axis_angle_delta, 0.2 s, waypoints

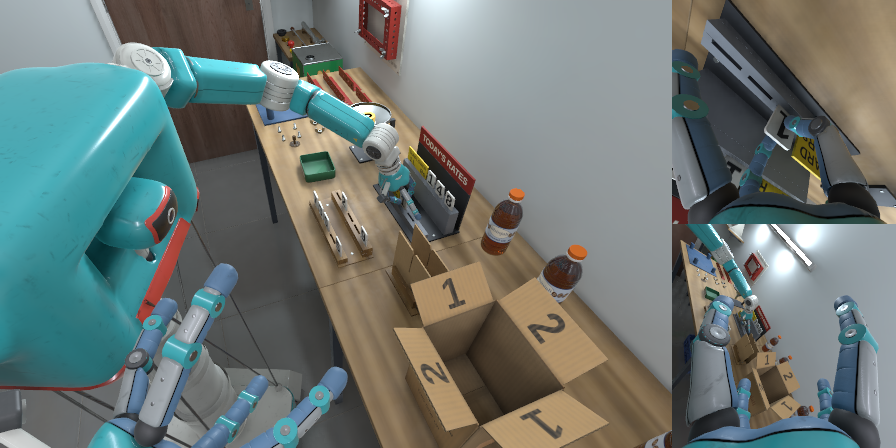R 349 -258 521, 37 93 -7, 93 -37 2, 126, tips 0 -73 123, 72 0 123, 0 72 123, -72 0 123. L 579 399 62, 35 8 -93, -86 -38 -35, 14, tips 0 10 123, 96 0 108, 0 -18 123, -96 0 108. Base. Camera 425 -378 779, -3 69 -73, 100 3 -1

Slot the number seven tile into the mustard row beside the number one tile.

right position: 0.0 0.0 0.0
left position: -0.4 0.0 3.2; gripper: 1.5; index: 0.3 0.0 -0.3; middle: 0.0 0.0 0.0; ring: -0.3 0.0 -0.3
base: 0.0 0.0 0.0
